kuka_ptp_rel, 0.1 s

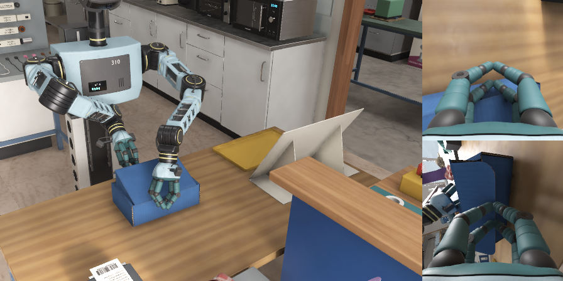R joints 95 6 -128 131 -153 100 138, 387 -30 94, 83 0 -56, -56 0 -83, 0, tips 18 -5 130, 19 7 132, -19 8 131, -19 -4 131. L joints 78 9 -90 58 -104 54 -42, 633 -31 73, 35 -31 -88, -12 -95 28, 0, tips 18 7 130, 19 -6 131, -19 -5 130, -19 8 130. Torso joints 667. Base. Camera 1657 -552 890, -74 50 -45, 55 84 3

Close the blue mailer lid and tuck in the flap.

R: PTP_REL {A1 0.81, A2 0.58, A3 0.48, A4 0.34, A5 0.24, A6 -0.32, A7 -0.39}
